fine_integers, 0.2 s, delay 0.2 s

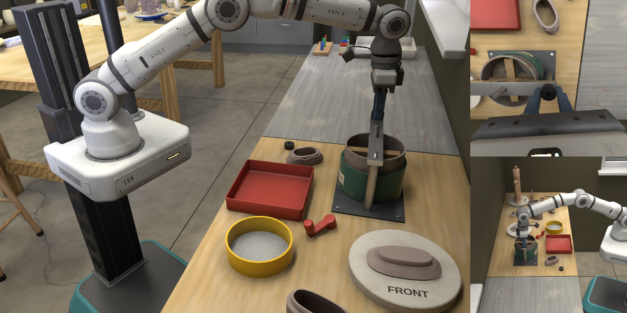R 618 449 173, 0 0 -100, -47 88 0, 30. Base. Camera 960 -452 594, -60 62 -51, 75 66 -6
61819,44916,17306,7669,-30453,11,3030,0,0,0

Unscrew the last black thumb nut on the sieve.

61826,44934,17370,1302,-31453,36,4130,0,0,0
